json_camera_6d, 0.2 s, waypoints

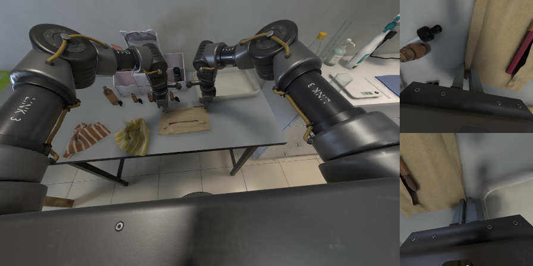R 33 -149 735, 0 53 85, -10 -84 53, 6. L -180 -127 724, 0 53 85, 10 84 -53, 12. Base. Head -5 58. Camera 559, 0 -53 -85
{"right": {"position": [0.033, -0.149, 0.735], "rotation": [-0.995, 0.084, -0.051, -0.098, -0.843, 0.529], "gripper": 0.006}, "left": {"position": [-0.180, -0.127, 0.724], "rotation": [0.995, -0.084, 0.054, 0.100, 0.841, -0.531], "gripper": 0.012}, "base": [0.000, 0.000, 0.000], "head": [-0.089, 1.011]}

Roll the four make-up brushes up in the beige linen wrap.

{"right": {"position": [0.033, -0.149, 0.736], "rotation": [-0.995, 0.083, -0.050, -0.098, -0.843, 0.529], "gripper": 0.008}, "left": {"position": [-0.181, -0.131, 0.726], "rotation": [0.995, -0.084, 0.054, 0.100, 0.841, -0.531], "gripper": 0.008}, "base": [0.000, 0.000, 0.000], "head": [-0.090, 1.010]}
